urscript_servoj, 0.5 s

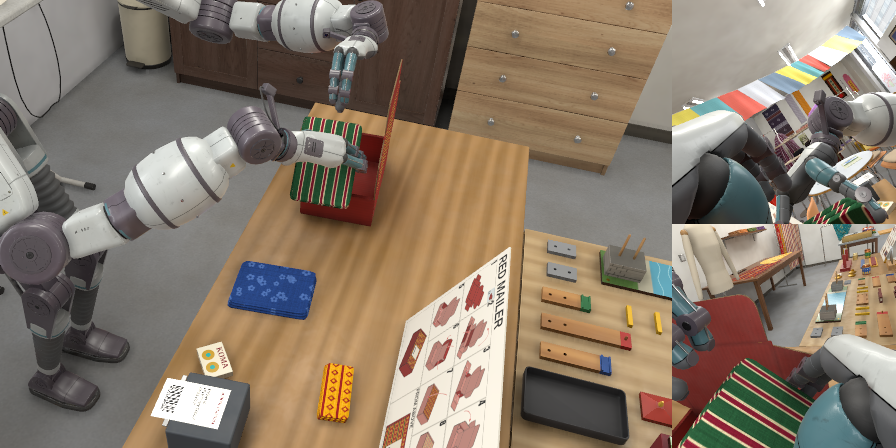R joints 48 17 -32 101 41 -62 51, 743 83 210, -4 70 -71, 100 6 0, 119, tips 21 -20 148, 30 131 153, 6 129 154. L joints 57 37 -25 79 124 -77 -72, 738 174 297, 4 -71 -71, -3 70 -71, 47, tips 21 -25 153, 30 -92 154, 5 -92 154. Torso joints 525. Base. Camera 986 -1057 1050, -14 74 -66, 97 25 8
servoj([0.8377, 0.2994, -0.5647, 1.7551, 0.7167, -1.0770, 0.8837]) # right
rq_move(0) # right
set_thumb([0.021, -0.020, 0.148]) # right
set_index([0.030, 0.131, 0.153]) # right
set_middle([0.006, 0.129, 0.154]) # right
servoj([0.9942, 0.6424, -0.4443, 1.3702, 2.1560, -1.3379, -1.2651]) # left
rq_move(155) # left
set_thumb([0.021, -0.025, 0.153]) # left
set_index([0.030, -0.092, 0.154]) # left
set_middle([0.005, -0.092, 0.154]) # left
set_torso([0.525])
set_base([0.000, 0.000, 0.0000])

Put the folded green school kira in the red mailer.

servoj([0.8396, 0.3002, -0.5640, 1.7581, 0.7166, -1.0797, 0.8852]) # right
rq_move(9) # right
set_thumb([0.021, -0.012, 0.150]) # right
set_index([0.029, 0.118, 0.157]) # right
set_middle([0.006, 0.125, 0.154]) # right
servoj([0.9733, 0.5976, -0.4825, 1.3625, 2.1283, -1.2895, -1.3020]) # left
rq_move(189) # left
set_thumb([0.021, -0.034, 0.153]) # left
set_index([0.030, -0.083, 0.154]) # left
set_middle([0.005, -0.085, 0.154]) # left
